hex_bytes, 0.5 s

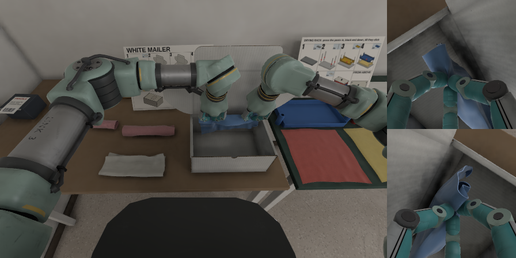R 213 455 444, 0 95 33, 1 33 -95, 5, tips 0 -5 145, 11 8 147, -10 8 147. L 63 453 441, 0 94 33, -2 -33 94, 4, tips 0 5 145, 10 -8 147, -10 -8 147. Base. Head 0 50. Camera 623, 0 77 64, 100 0 0

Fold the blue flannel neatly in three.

7FF95292A60E7F6802FFF8008008008008008008008008008036B292A9FF8007FBFFF800800800800800800800800800800800800800800
